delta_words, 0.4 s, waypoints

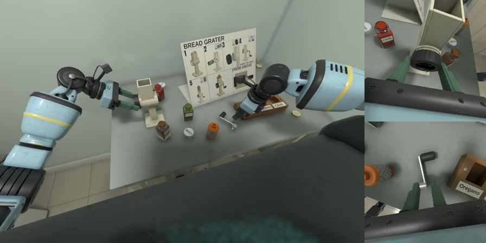R 238 455 383, -19 97 16, 62 -1 79, 24. L -191 401 402, 76 62 18, 28 -6 -96, 59. Base. Camera 535, 0 80 60, 100 0 0

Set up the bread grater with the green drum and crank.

R right 0 tipaway 0 L near 1 tipaway 30 tipleft 8 close 11 B500500500
